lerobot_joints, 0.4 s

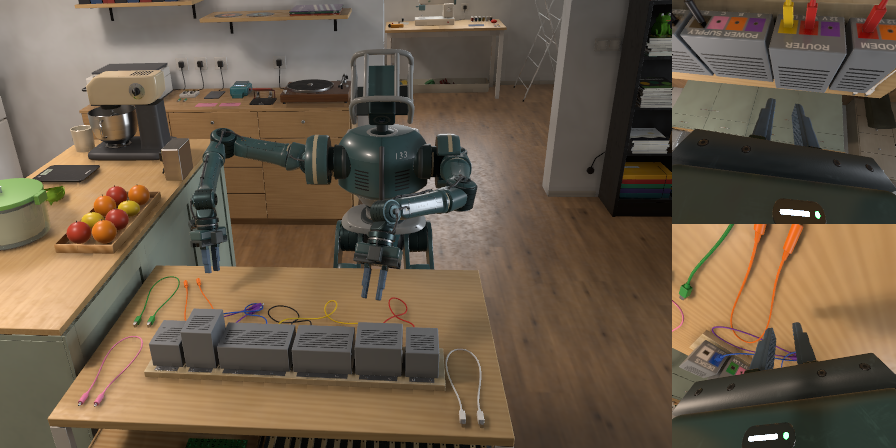R joints 23 104 -37 104 103 -55 121, 397 -509 88, 33 8 -94, -85 46 -26, 25. L joints 93 3 -81 50 65 -67 -144, 700 -12 197, 60 -16 -79, 24 97 -1, 25. Torso joints 304. Base. Camera 1988 46 1020, -89 -10 -44, -9 100 -4
{"right_j1.pos": 23.1, "right_j2.pos": 104.0, "right_j3.pos": -37.2, "right_j4.pos": 103.9, "right_j5.pos": 103.0, "right_j6.pos": -54.7, "right_j7.pos": 120.6, "right_grip.pos": 23, "left_j1.pos": 92.8, "left_j2.pos": 2.8, "left_j3.pos": -81.2, "left_j4.pos": 50.1, "left_j5.pos": 65.0, "left_j6.pos": -66.7, "left_j7.pos": -143.8, "left_grip.pos": 22, "t1.pos": 303.6, "forward.pos": 0.0, "left.pos": 0.0, "turn_left.pos": 0.0}

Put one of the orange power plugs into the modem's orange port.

{"right_j1.pos": 26.4, "right_j2.pos": 114.1, "right_j3.pos": -52.8, "right_j4.pos": 96.2, "right_j5.pos": 122.9, "right_j6.pos": -52.7, "right_j7.pos": 130.0, "right_grip.pos": 22, "left_j1.pos": 92.7, "left_j2.pos": 2.7, "left_j3.pos": -81.2, "left_j4.pos": 50.1, "left_j5.pos": 65.0, "left_j6.pos": -66.7, "left_j7.pos": -143.7, "left_grip.pos": 22, "t1.pos": 303.4, "forward.pos": 0.0, "left.pos": 0.1, "turn_left.pos": 0.0}
